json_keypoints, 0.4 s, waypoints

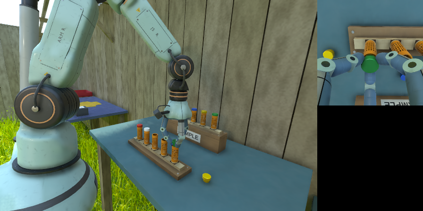R 299 -203 110, -1 0 -100, 49 87 -1, 20, tips 0 -18 146, 15 9 146, -16 9 146. Base. Camera -57 -517 346, 64 74 -22, 76 -65 2
{"arm": {"points": [300.2, -202.3, 230.3, 289.5, -220.4, 110.4, 309.4, -185.2, 110.1], "thumb": [0.0, -18.5, 146.0], "index": [15.4, 9.5, 146.0], "middle": [-15.8, 9.0, 146.5]}, "base": [0.0, 0.0, 0.000]}

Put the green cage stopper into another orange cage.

{"arm": {"points": [299.7, -202.2, 217.8, 292.5, -213.8, 97.9, 305.1, -191.6, 97.7], "thumb": [0.0, -2.2, 137.7], "index": [-4.4, -2.4, 134.2], "middle": [5.4, -4.7, 133.5]}}
